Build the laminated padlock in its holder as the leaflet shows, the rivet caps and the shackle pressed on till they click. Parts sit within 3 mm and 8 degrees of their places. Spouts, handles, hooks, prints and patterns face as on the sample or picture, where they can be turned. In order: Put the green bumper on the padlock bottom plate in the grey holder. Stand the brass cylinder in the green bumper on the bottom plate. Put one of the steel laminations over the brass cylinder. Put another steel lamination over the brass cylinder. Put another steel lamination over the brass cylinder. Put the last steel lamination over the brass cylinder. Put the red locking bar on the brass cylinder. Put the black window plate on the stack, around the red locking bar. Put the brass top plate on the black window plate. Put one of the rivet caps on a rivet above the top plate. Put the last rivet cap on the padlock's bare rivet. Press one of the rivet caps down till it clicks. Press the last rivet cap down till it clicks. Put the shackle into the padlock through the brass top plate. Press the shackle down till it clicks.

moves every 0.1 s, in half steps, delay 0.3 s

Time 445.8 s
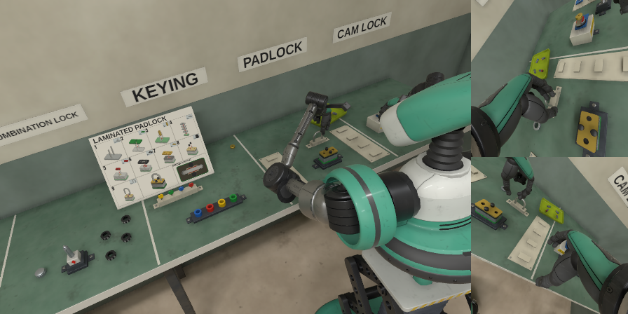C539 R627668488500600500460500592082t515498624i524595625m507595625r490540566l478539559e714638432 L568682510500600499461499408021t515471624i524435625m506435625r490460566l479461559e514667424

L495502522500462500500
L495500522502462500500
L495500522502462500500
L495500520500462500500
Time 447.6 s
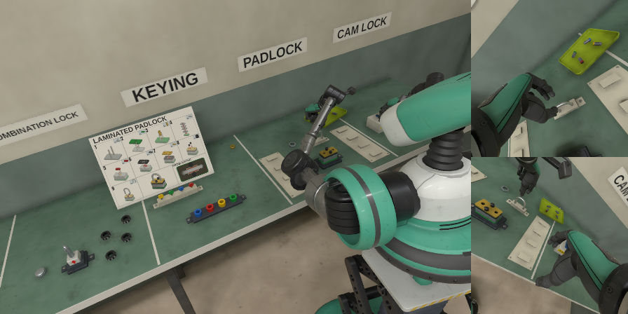C539 R627668488500600500460500592082t515498624i524595625m507595625r490540566l478539559e714638432 L565684523500600500541500409021t515471624i524435625m506435625r490460566l479461559e530662433

L502530498
L500524498
L500518500
L500510500
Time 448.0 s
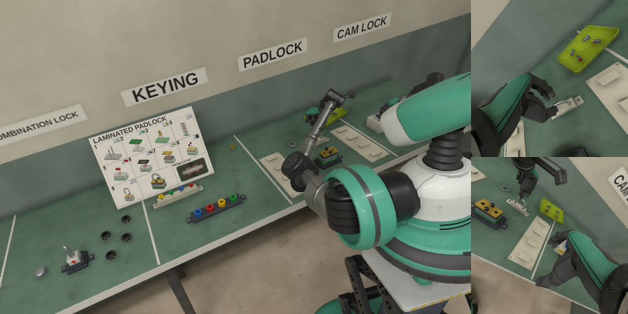C539 R627668488500600500460500592082t515498624i524595625m507595625r490540566l478539559e714637432 L565688523500600500541500409018t515470624i524436625m506436625r490459566l479461559e530663432

L500504500
hold
Lt500498500i500503500m500503500
Lt500496500i500505500m500505500
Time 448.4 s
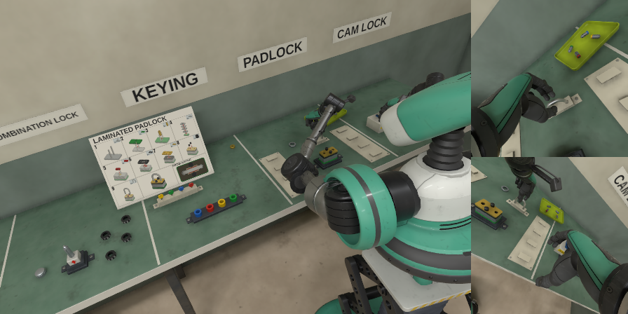C539 R627668488500600500460500592082t515498624i524595625m507595625r490540566l478539559e714637432 L566693523500600500541500409018t515470624i524436625m506436625r490459566l479460559e530665431

Lt500496500i500505500m500505500
Lt500496500i500506500m500505500
Lt500496500i500506500m500505500
Lt500496500i500506500m500505500
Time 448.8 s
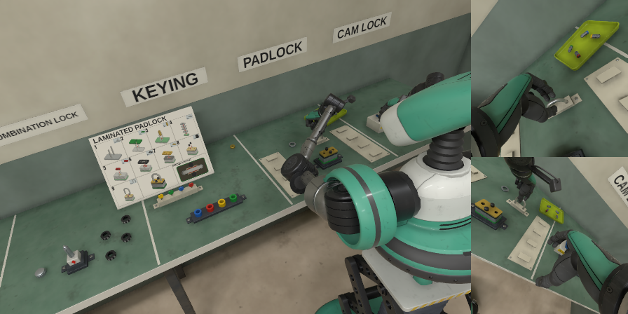C539 R627668488500600500460500592082t515498624i524595625m507595625r490540566l478539559e714637432 L566693523500600500541500409014t515468624i524439626m506439625r490459566l479460559e529665431

Lt500499500i500502500m500501500
Lt501495498i499503498m500502498r500500499
Lt501490497i499504498m500503498r500500497l500500497
Lt501489497m500504498
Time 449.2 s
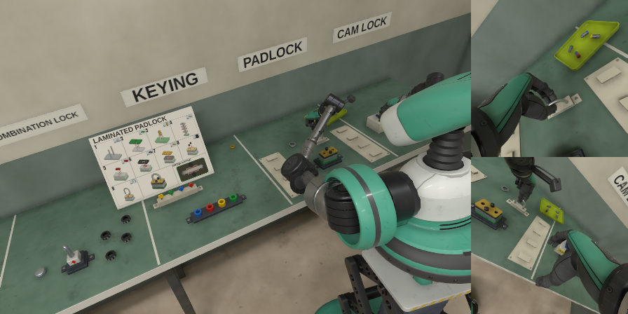C539 R627668488500600500460500592082t515498624i524595625m507595625r490540566l478539559e714637432 L566693523500600500541500409006t515466625i524445626m506444626r490459566l479460559e529665431

Lt501490497i499505498r500500497l501500497
Lm500505498r500500497l501499498
Ll501499498
Lr500500497l500500498
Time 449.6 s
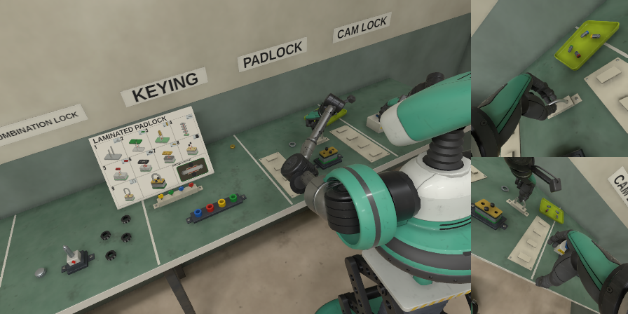C539 R627668488500600500460500592082t515498624i524595625m507595625r490540566l478539559e714637432 L566693523500600500541500409005t515464624i524445626m506444625r490459564l478460557e529665431

Ll500500498
Lr500499497l500500498
L500492500
L500480498r500499498l500499498
L500460498
L501442496r500499498
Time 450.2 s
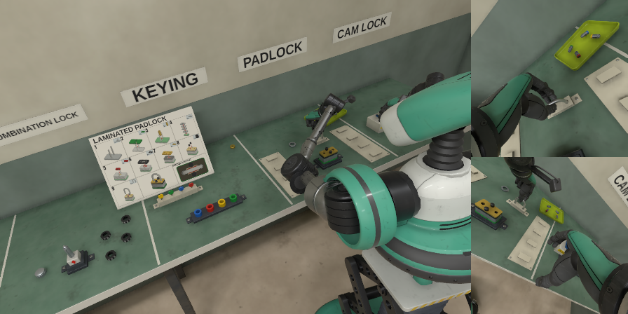C539 R627668488500600500460500592082t515498624i524595625m507595625r490540566l478539559e714637432 L566693523500600500541500409005t515464624i524445625m507445625r490459559l479460553e529665431

L502428486
L502426470
L506440444e462476497
L509460421500500502500e439476489
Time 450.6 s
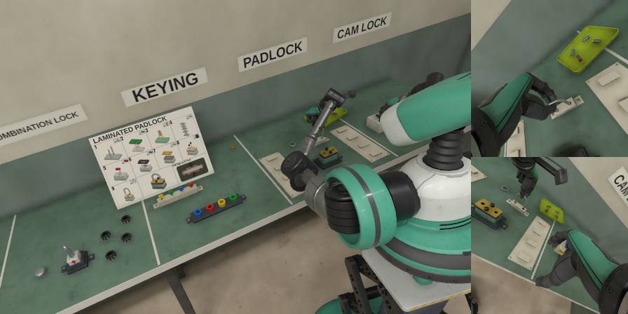C539 R627668488500600500460500592082t515498624i524595625m507595625r490540566l478539559e714637432 L566685523500600500541500409005t515464624i524445625m507444625r490458557l478459551e530662432

L509482406e442492482
L509496406500500502500e457514478
L510500417e471520480
L508504426500500502500e478520483
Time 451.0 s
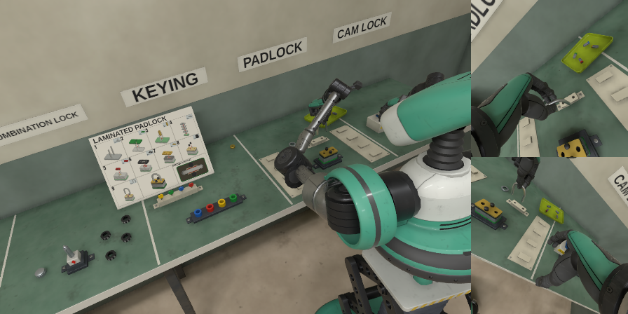C539 R627668488500600500460500592082t515498624i524595625m507595625r490540566l478539559e714638432 L567674515500600501541501409005t515464624i524445625m507444625r490458556l478459551e523657432

L506508444502500502500
L506512460
L503514478500500502500
L501514490
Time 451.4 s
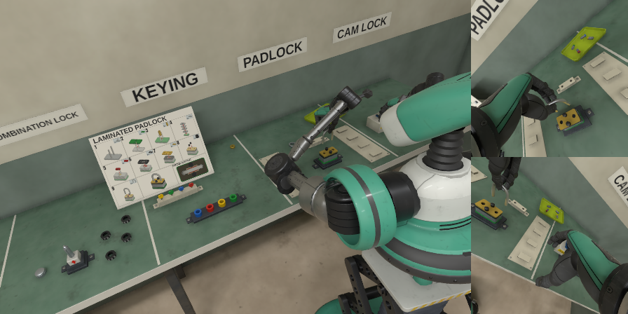C539 R627668488500600500460500592082t515498624i524595625m507595625r490540566l478539559e714638432 L569672495498600503541503409005t515464624i524445625m507444625r490458556l478459551e515661428

hold
hold
hold
hold
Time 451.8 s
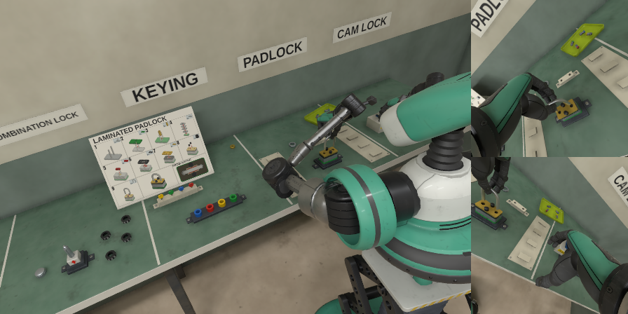C539 R627668488500600500460500592082t515498624i524595625m507595625r490540566l478539559e714638432 L569675489497600504541505409005t515464624i524445625m507444626r490458556l478459551e514663426

hold
L498506500500498502500
L498512500500496502500
L498514498
L500510498
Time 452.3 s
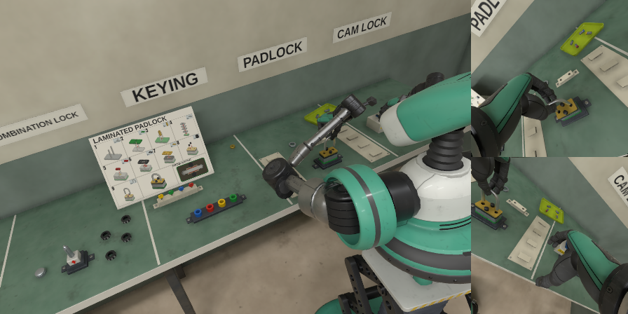C539 R627668488500600500460500592082t515498624i524595625m507595625r490540566l478539559e714638432 L569675489497600503541504409005t515464624i524445625m507444626r490458556l478459551e514663426

L500510500
L500510500
L500510500
L500508498
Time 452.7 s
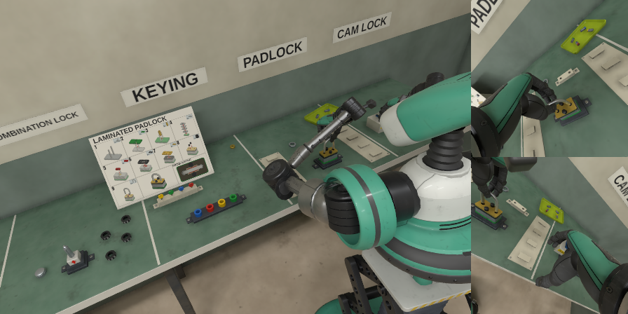C539 R627668488500600500460500592082t515498624i524595625m507595625r490540566l478539559e714638432 L569678489496600503542505409005t515464624i524445625m507444626r490458556l478459551e514665425

L500506500
hold
hold
L500498498
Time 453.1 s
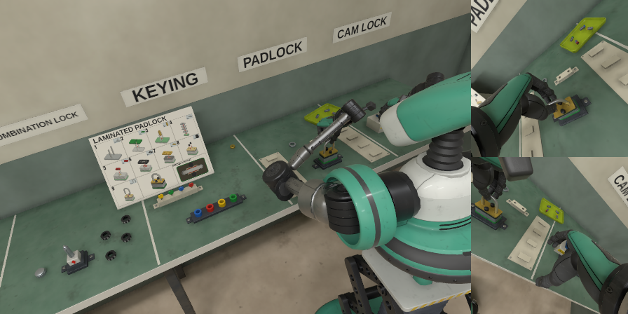C539 R627668488500600500460500592082t515498624i524595625m507595625r490540566l478539559e714638432 L569680489496600503542504409005t515464624i524445625m507444626r490458556l478459551e513666425

hold
L500502500
L500506500
L500508500
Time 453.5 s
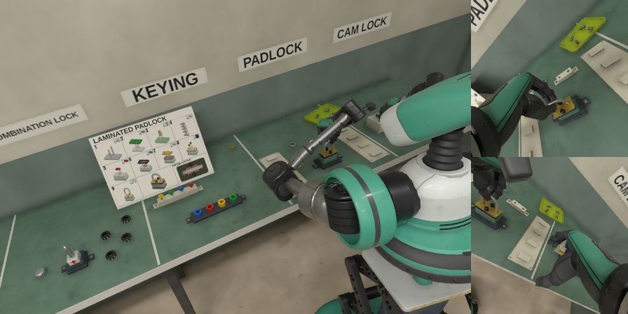C539 R627668488500600500460500592082t515498624i524595625m507595625r490540566l478539559e714638432 L569681489496600503542505409005t515464624i524445625m507444626r490458556l478459551e513666424

L500506500t501493498i499504499m499504498
Lt500498499i500501499m500501499
Lt500501500i500499500m500499500
L500500498t500501500
